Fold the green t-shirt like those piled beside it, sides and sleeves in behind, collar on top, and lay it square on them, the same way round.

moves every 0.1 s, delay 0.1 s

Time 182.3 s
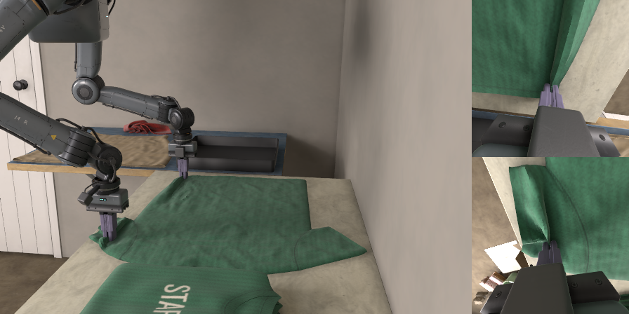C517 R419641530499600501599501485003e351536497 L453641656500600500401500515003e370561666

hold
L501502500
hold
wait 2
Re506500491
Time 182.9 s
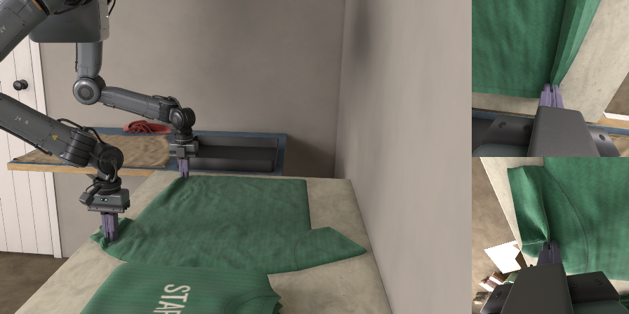C517 R419641530499600501599501485003e351536497 L454641655500600500401500515003e371562666

R502502500e515499477
Re523498469
Re526497467
Re528497469
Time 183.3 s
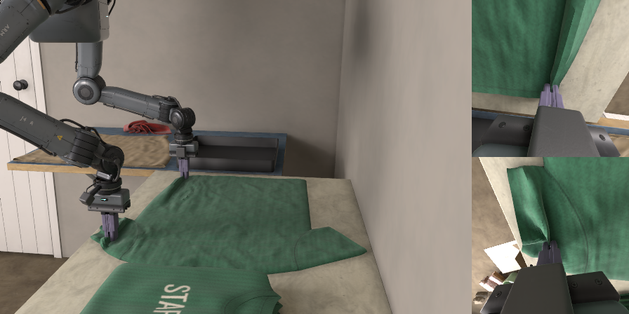C517 R419641530500600500599500485003e357535489 L454641655500600500401500515003e371561666

Re530497471
Re532496473
Re533496475
Re534496478
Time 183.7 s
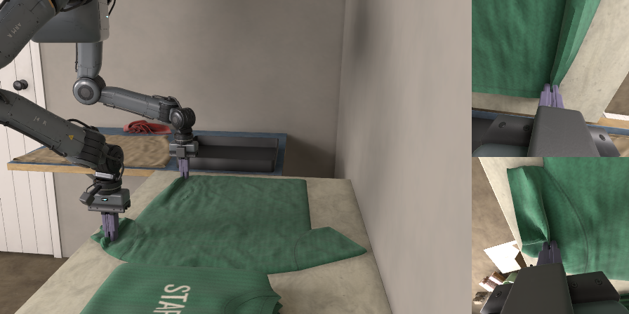C517 R419641530500600500599500485003e373533474 L454641656500600500401500515003e371562666

Re534496481
Re534495484
Re534496486
Re533496488
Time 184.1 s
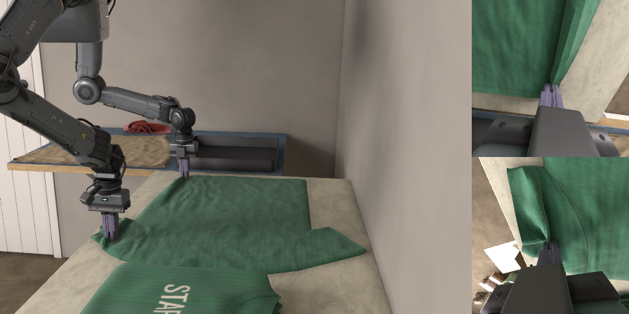C517 R419641530500600500599500485003e388531466 L454641656500600500401500515003e371561666

Re532496491
Re530496493
Re529496494
Re528497496
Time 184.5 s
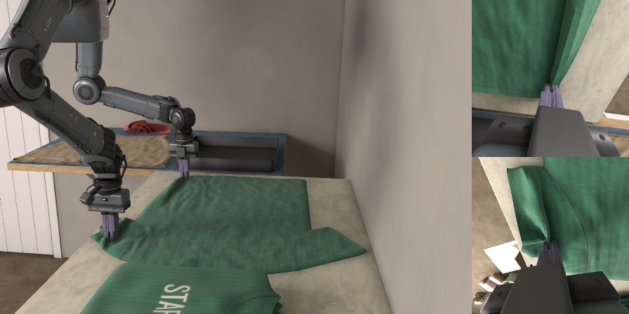C517 R419641530500600500599500485003e401529463 L454641655500600500401500515003e371562666

Re527497498
Re526497499
Re525497500
R500502500e524497501
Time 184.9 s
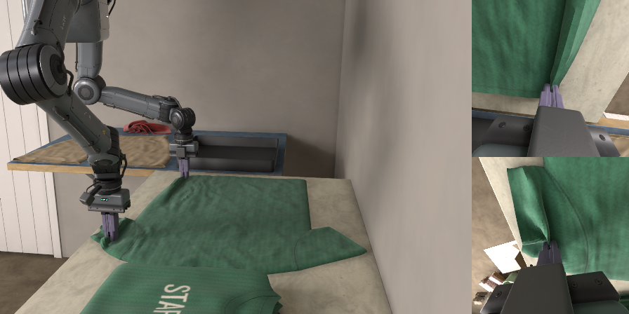C517 R419641530500600500599500485003e412527462 L454641655500600500401500515003e371562666

Re523497501
Re523498502
Re522498503
Re522498504
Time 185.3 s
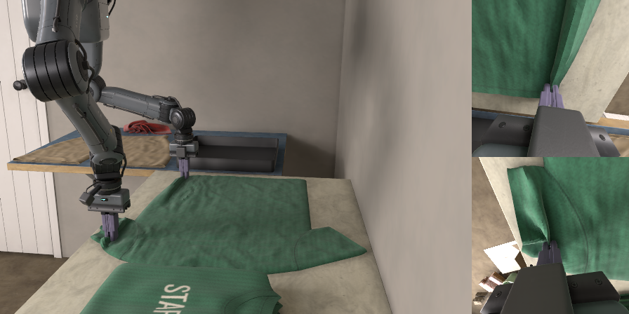C517 R419641530500600501599500485003e422526462 L454641655500600500401500515003e371562666

Re522497505
Re523497506
Re522498507
R501500499 L500501500500500501500
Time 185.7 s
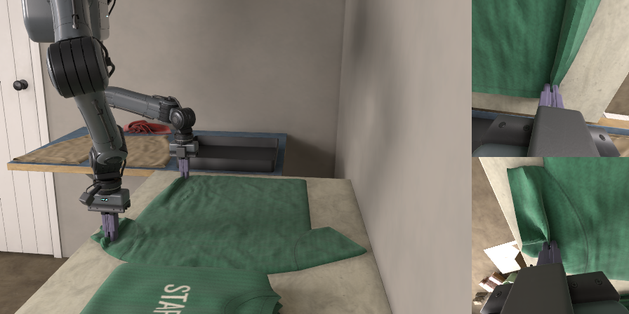C517 R419641530500600501599500485003e429524464 L454641656500600500401500515003e371561666

R502497499500500501500 L501500500
R504493499 L501499499500500501500
R506490499500500502500 L502497500500500502500
R507488499500500503500 L503495500500500502500
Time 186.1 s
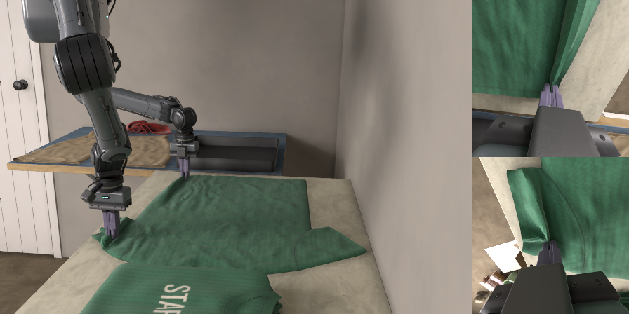C517 R421638529499600501599501485003e432523464 L454640655499600500401499516003e372562665

R509485499500500503500e508491497 L504494499500500502500
R510483499501500503500 L505493500501500503500
R512481499501500504500 L506493499501500504500
R515481498500500504500 L506493499501500504500
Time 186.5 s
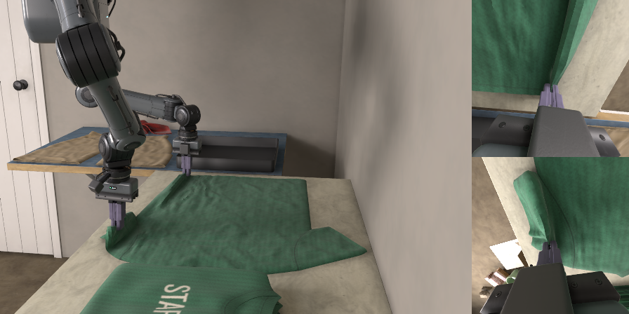C517 R425630529493600502599507485003e435518462 L456637655494600501401494515003e376563658

R517482498500500504500 L506493499501500504500
R516483499500500504500 L507493500501500504500
R517483498500500504500 L507493499500500504500
R519484498501500504500 L508493499500500504500
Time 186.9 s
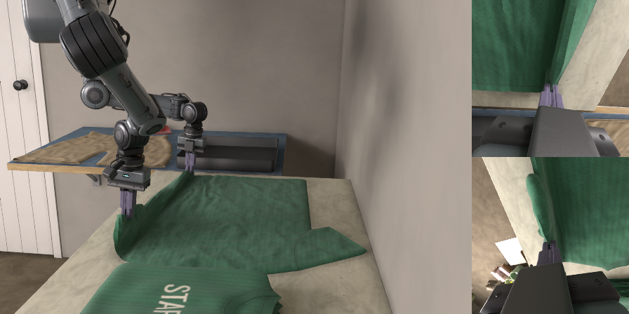C517 R432623528489599502598512485003e438515461 L459634655489599502402488516003e380564654

R520486497501500504500 L507494499501500504500
R520488498500500504500 L508495500501500504500
R520489498500500504500 L508495500501500504500
R521491498500500504500 L509496499501500503500
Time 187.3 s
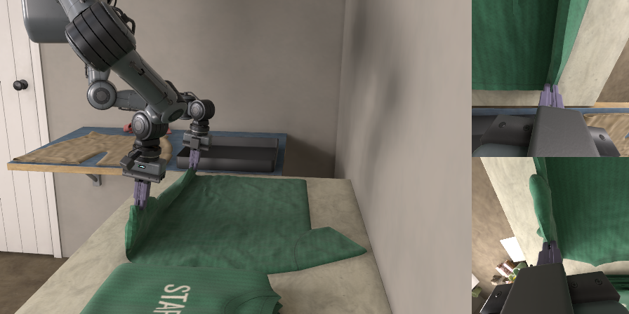C517 R440617527483598503597517485003e441511461 L462631654483598502403482515003e386564650

R522493498501500504500 L508496498500500503500
R522495498501500504500 L509497499500500504500
R523496497500500504500e514495506 L509497499501500504500
R523498498500499504500e516495508 L509498499501500504500
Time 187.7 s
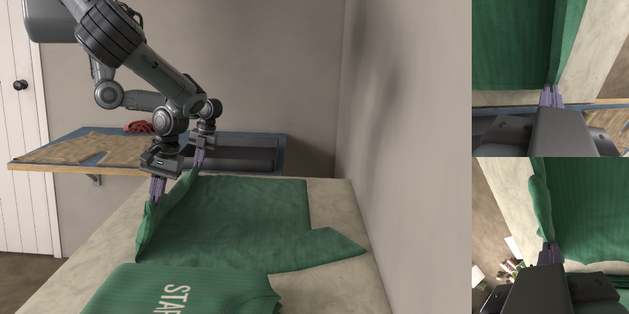C517 R450614526477597504596523485003e445510463 L466630654477597503404477515003e392564648

R523499498500499504500 L509499499500500504500
R522502497501500504500 L508500499500500504500
R522504497501500503500 L508500499501500504500
R521505497500500503500 L509501499501500503500
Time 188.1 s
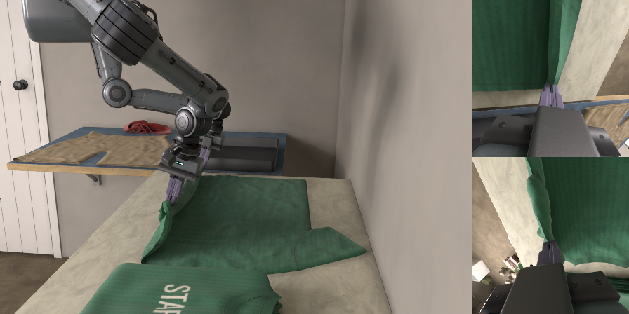C517 R461614525471596505594529486003e451509467 L470629653471596504406471515003e401562649

R521506498500500504500 L509502500501500503500
R521509498500500504500 L508502500500500504500
R520511498500500503500 L508503499500500504500
R520512498501500503500 L507504499501500504500
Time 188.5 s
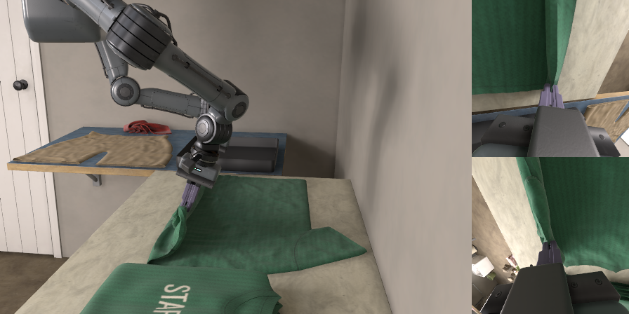C517 R471618524466594505593535486003e457512473 L474631653466594504407466515003e408561650

R519513498501500504500 L507504499501500504500
R518514498500500504500 L507504499500500504500
R516515498500500503500 L507505500500500503500
R514517498500500503500e514507521 L506505500501500503500
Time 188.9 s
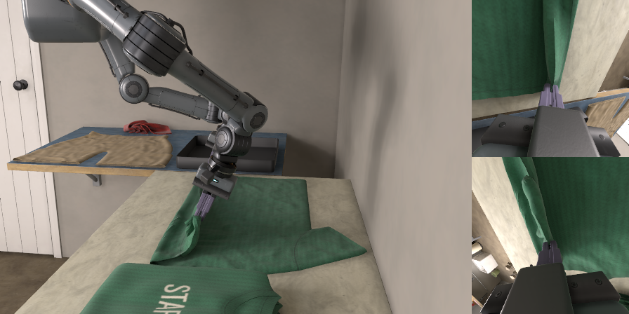C517 R479624523460592506591540486003e462516481 L477633653461592505409460515003e415559652

R513518498500500504500e516505524 L505505499501500504500
R514517499500500503500e514506525 L505505499500500504500
R511515499500500503500 L505505499500500503500
R508514499 L503505500500500502500
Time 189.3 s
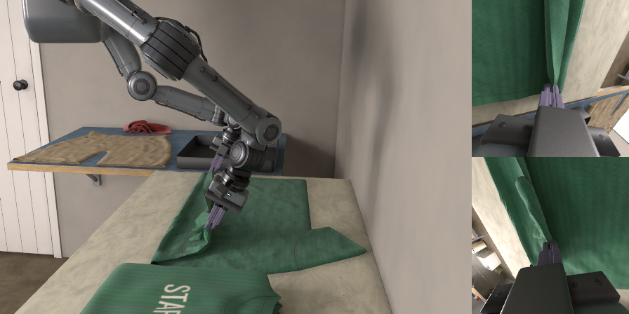C517 R484631522456590506589544486003e467519489 L479635652456590506411456514003e420557653

R506512499500500502500 L501504500501500502500
R504509499 L501503500
R503506500501500501500 L501502500500500501500
R501503499 L501501500
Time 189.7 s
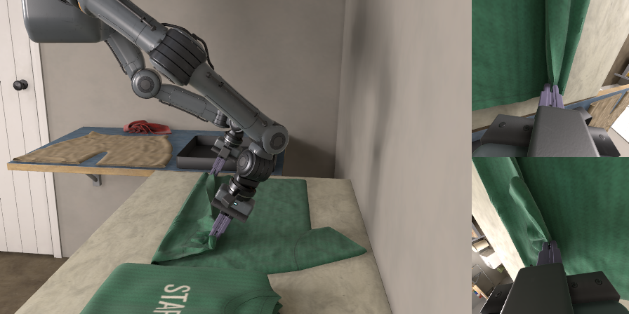C517 R486636522454588506587547486003e470522498 L480636652454589507412454514003e424555654

hold
hold
R500500500
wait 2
R500500500500500501515 L500499500500500501514
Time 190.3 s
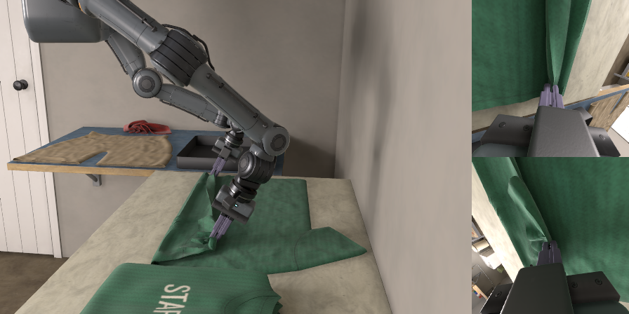C517 R486636522454588507587547487003e470523499 L480636652454589506413454514003e424555654

R500499500500500501527 L500499500500500501526
L500499500500500500500
R500499500
R501499500 L501499499
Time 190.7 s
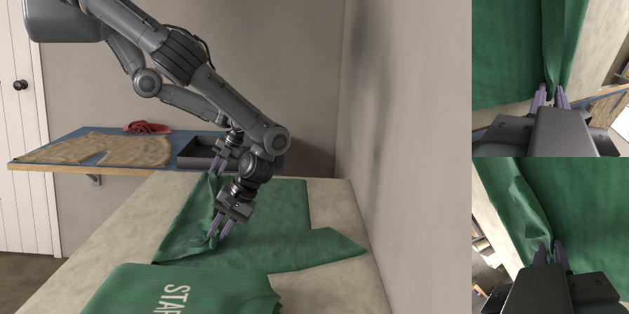C517 R486636522453588507587548487025e470523500 L480636652454588506413453514027e425555654

R503499500 L503498500
R504499500500500499500 L505499500500500499500
R505499499499500498500 L505500499500500498500
R506500498499500497500 L506500499500500497500
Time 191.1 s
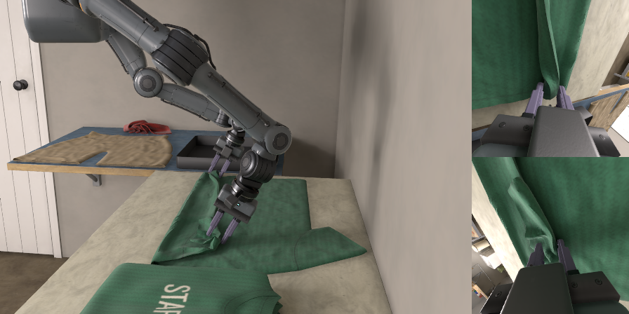C517 R488635521454589506588546486030e471522500 L482636652455589506412454514029e425554654

R509500499500500496500 L509500499499500496500
R512500499499500495500 L512500499499500495500
R514500498499500494500 L514500498499500494500
R514499498499500493500 L514499498499500494500
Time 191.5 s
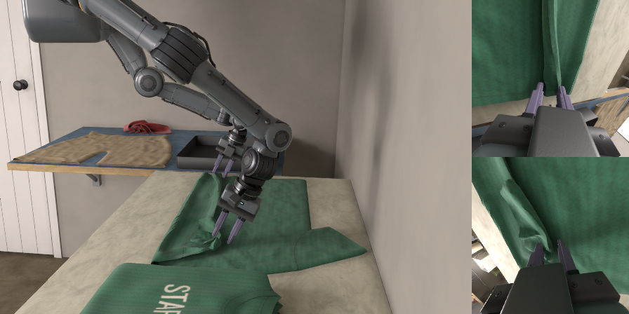C517 R492635521460591505590541486030e471522499 L486636652460592505410460515029e426554655

R514499498499500493500 L514499498499500494500
R515499499499500494500 L515499498499500493500
R515498498499500494500 L515498499499500493500
R514497498499500493500 L513497498499500494500
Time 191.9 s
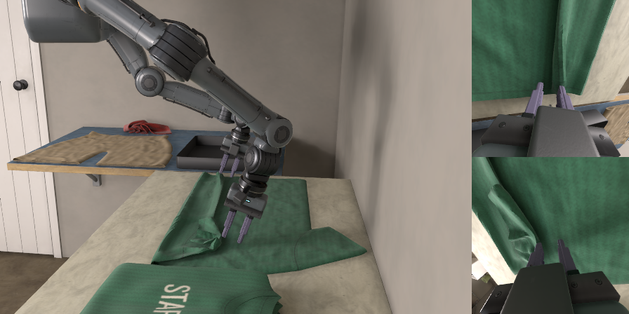C517 R499635520469595504594531485030e470520496 L492635651470595504406469515029e427553656

R513496498499500493500 L513496497499499494500
R512494498499500494500 L513494498499499494500
R512492498499500494500 L512492499499500494500
R511490499500500494500 L510490499500500494500
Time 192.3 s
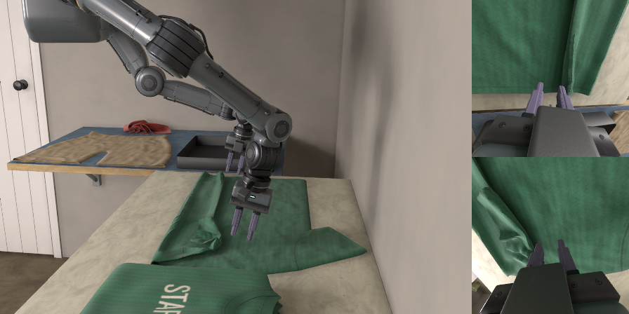C517 R504633519478598503596522485030e469518492 L498633650478598502404478515029e427553656

R509489499499500494500 L509489499500500493500
R508488499499500493500 L508488499499500493500
R507487499499500493520 L506488500499500494521
R506487499499500494500 L506488499499500494500
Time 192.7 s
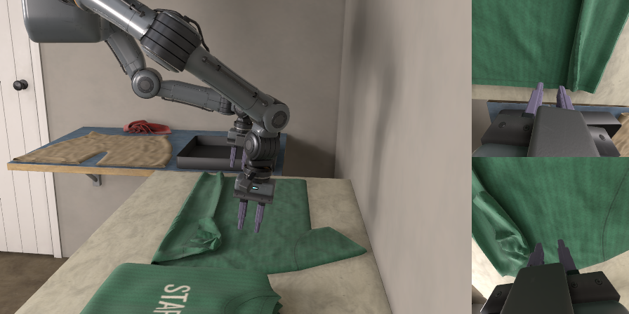C517 R508628519488599501598512485030e468514487 L502628650488599502402488515029e424555656

R506487500499500494500 L506487499499500494500
R504489500500500495500 L504488499499500495500
R503491499500500496500 L503491499499500496500
R502493499499500497500 L502494499500500497500
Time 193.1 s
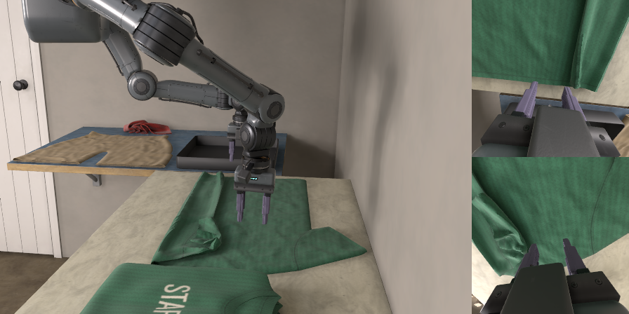C517 R510622519497600500599503485050e466511481 L504622649497600500401497515050e420557656

R501495500499500498500 L502495500500500498500
R500498501500500499500
hold
R500500500 L500500500
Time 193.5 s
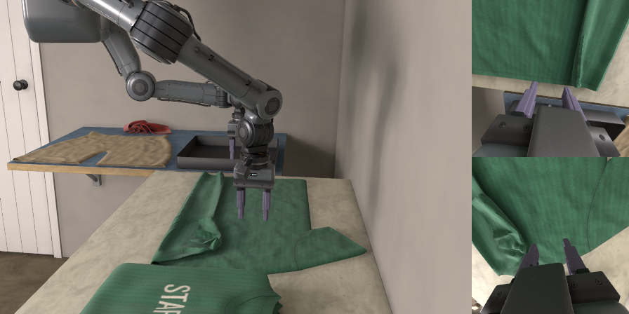C517 R511621519499600500599500485050e465510480 L505621649499600500401499515050e419557655

hold
R500500500500500500497
R496500501
R491500501500500500492
R486500502e496497494
R482500504500500500493e495496493
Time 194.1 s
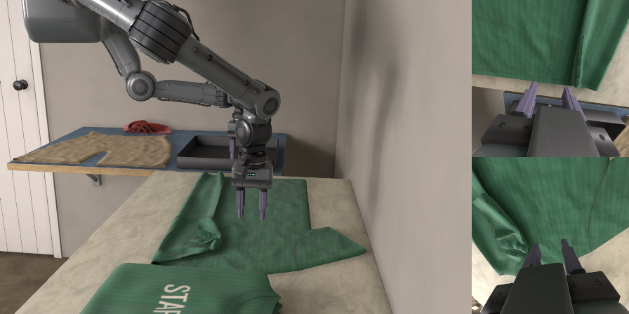C517 R509620519499600499599500485042e464510479 L505621649499600500401499515050e419557655

R478500505
R474500505500500500493
R472500505
R473500506500500500493
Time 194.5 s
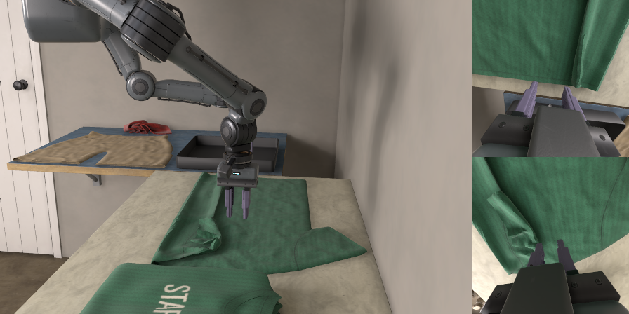C517 R498620521500600499599500485028e459509474 L505621649499600500401499515050e419557656

R473501506
R473501507501500500493
R472502506
R473503506500500500494
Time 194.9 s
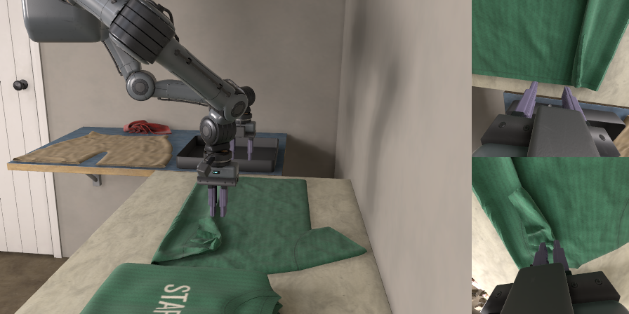C517 R486621524500600500599500485014e455509470 L505621649499600500401499515050e419557655

R473505506
R474507507
R475511506
R478514506e498506501
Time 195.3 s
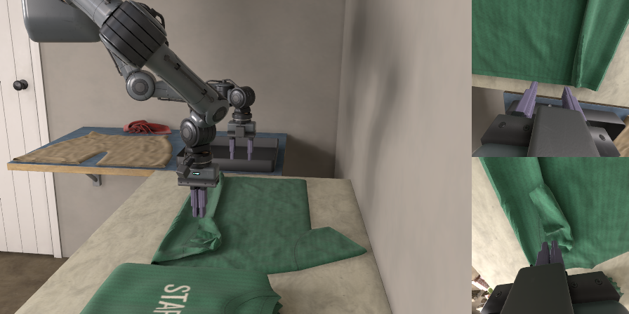C517 R476623526500600500599500484006e453511469 L505621649499600500401499515050e419557656

R481518505
R487522504500499500503
R492522502500499500503
R496519502500500500503
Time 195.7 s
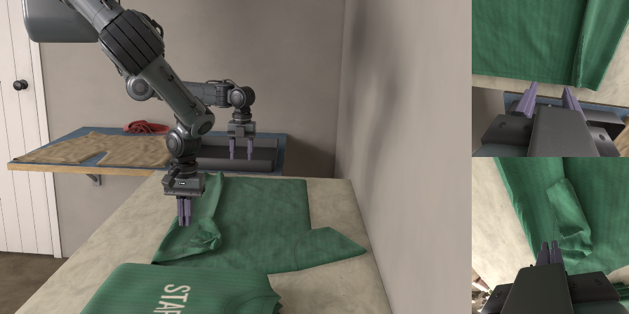C517 R467631528500600500599500485006e452515471 L505621649499600500401499515050e419557655

R498515500500500500503
R500511500501500500503
R502505499
R504501499
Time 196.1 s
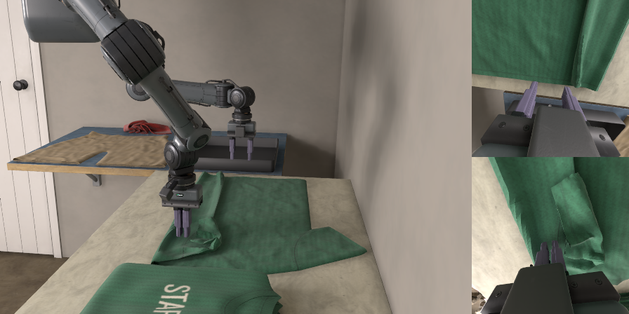C517 R466638529500600500599500485009e452519473 L505621649499600500401499515050e419557655

R508500499
R511500499
R512500499500500500503
R513499499500500500503
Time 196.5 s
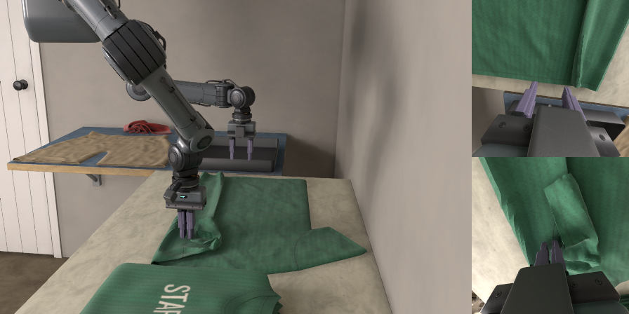C517 R470638528500600500599500485012e453519474 L505621649499600500401499515050e419557655

R514499499499500500495
R515500499
R514500499
R513500498
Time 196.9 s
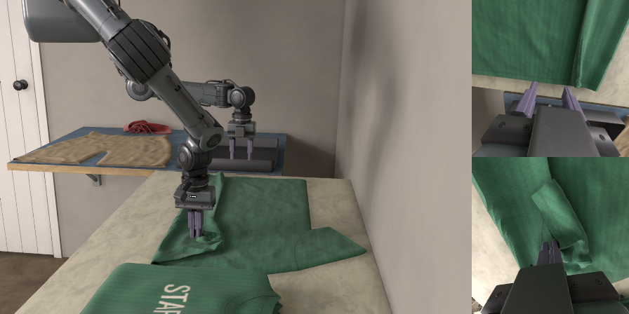C517 R475638528500600500599500485004e455519475 L505621649499600500401499515050e419557655

R514500498
R514500499
R515500499e506497504
R514500498e507497504
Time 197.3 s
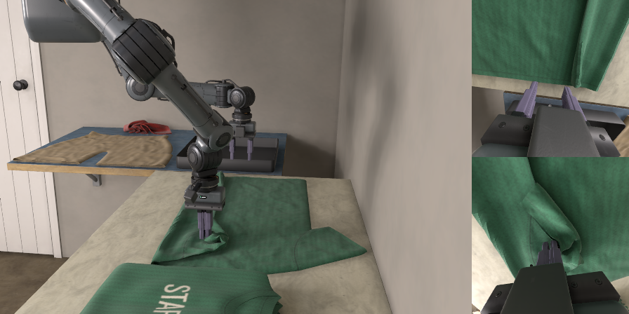C517 R482638527500600500599500485004e457518478 L505621649499600500401499515050e419557655

R514500498
R513500498
R512500499
R511500499
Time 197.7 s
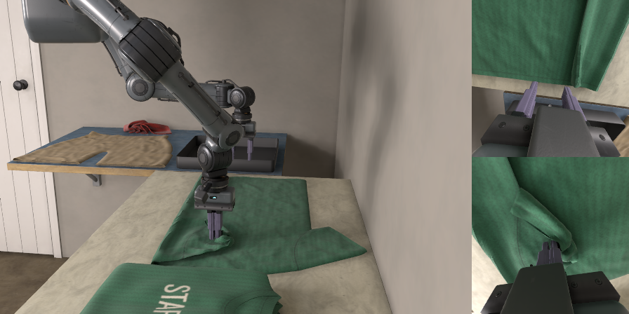C517 R488638526500600500599500485004e459518480 L505621649499600500401499515050e419557655

R508500499
R506500499
hold
hold
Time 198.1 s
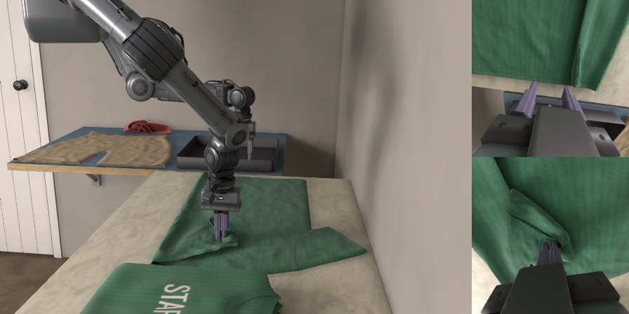C517 R491638526500600500599500485004e460518480 L505621649499600500401499515050e419557655

hold
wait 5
R503500500
R506500500501500499500
R510499500
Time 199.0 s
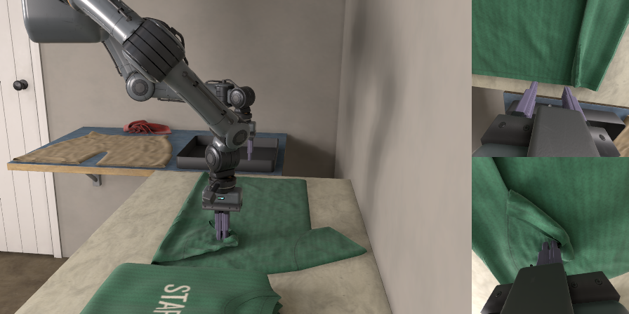C517 R492638526500600500599500485004e460518481 L505621649499600500401499515050e419557655

R511500499
R513500500
R513500500
R512499498
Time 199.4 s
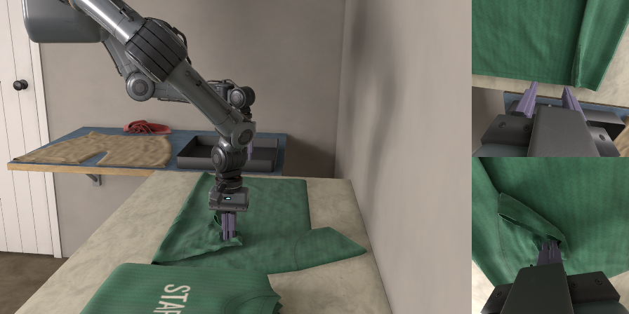C517 R497638526501600501599499485004e462518482 L505621649499600500401499515050e419557655

R512500498
R512500499
R512500500
R512500499
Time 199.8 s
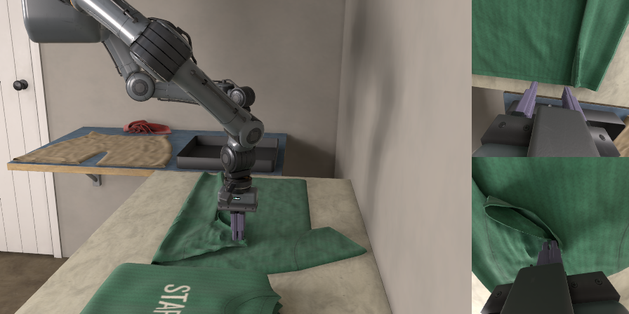C517 R502638525501600501599499485004e464519485 L505621649499600500401499515050e419557655

R513500499
R513499499
R513499499
R512500499
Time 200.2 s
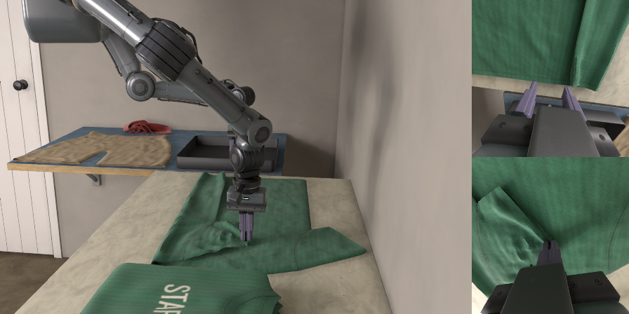C517 R508638525501600501599499485004e466519487 L505621649499600500401499515050e419557655

R512500500
R512500500
R513500499
R513500499
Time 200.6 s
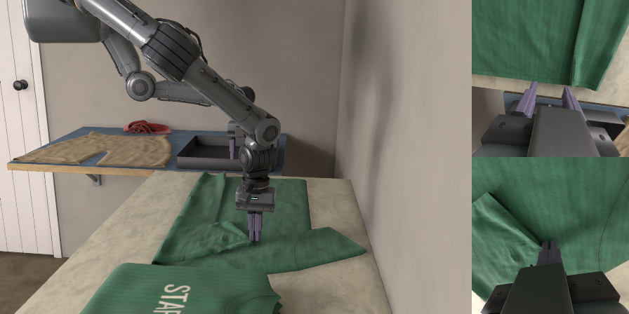C517 R513638525501600501599500485004e468519491 L505621649499600500401499515050e419557655

R513499499500501500509
R512499500
R512497499500500500520
R512494499
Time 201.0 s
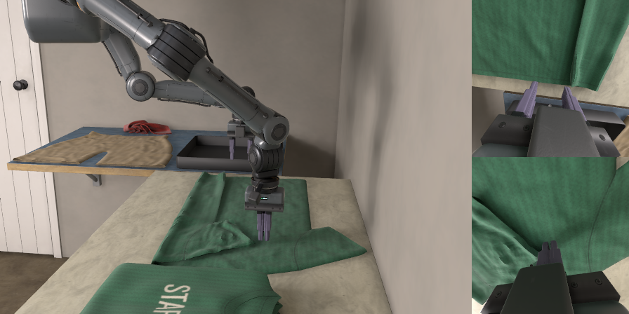C517 R519637524501600501599500484009e470520495 L505621649499600500401499515050e419557655

R512491499500500500512
R511488499
R509485500500500500510e506489500
R507483500
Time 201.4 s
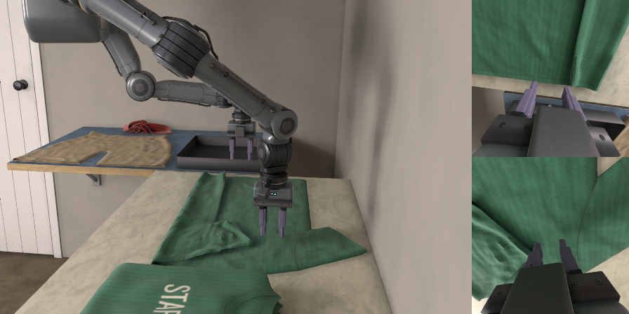C517 R524633524501600501599500484042e473517497 L505621649499600500401499515050e419557655

R506482500499500500504
R503485500
R501489501
R500494500
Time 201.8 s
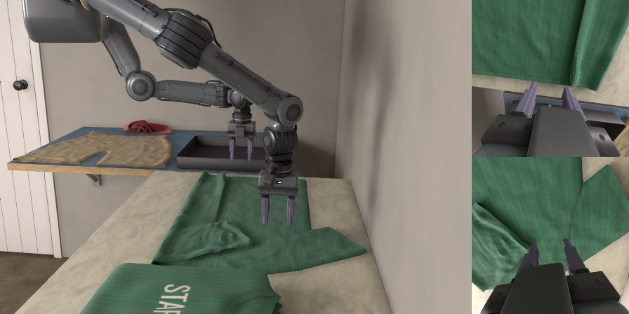C517 R526626524500600500599500485050e473513495 L505621649499600500401499515050e419557655

hold
hold
hold
B504499500
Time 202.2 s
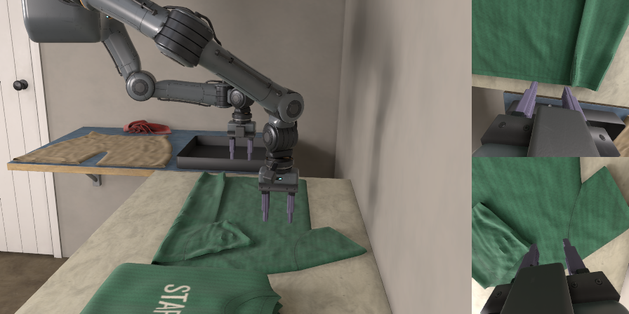C517 R526625524500600500599500485050e473513495 L505621649499600500401499515050e419557655

B515497500
L502499500500500499500 B530494500
B544491500
B551490500
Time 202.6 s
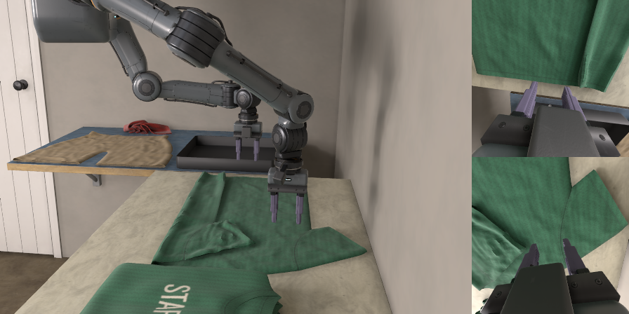C517 R535625524500600500599500485050e480513494 L513621649500600500401500515050e425557655

B552490500
B547490500
B537492500
B523495500
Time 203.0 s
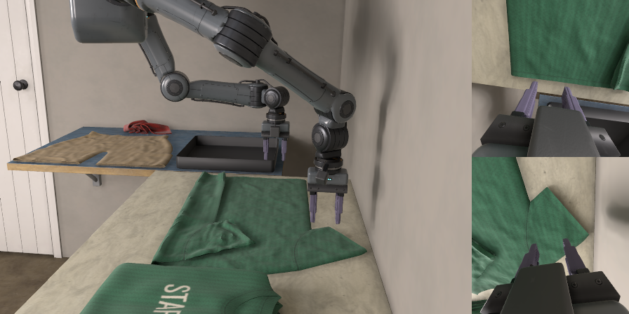C517 R558624523501600500599499485050e503513493 L537620648500600500401500515050e447557654

hold
hold
hold
hold
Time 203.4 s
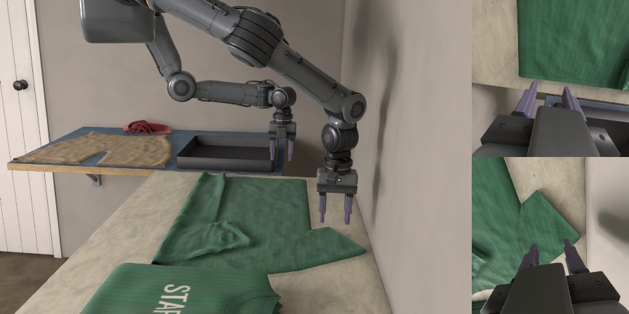C517 R561625523500600500599500485050e509513493 L539621647499600500401499515050e454557654

hold
hold
hold
R501501499 L503501499
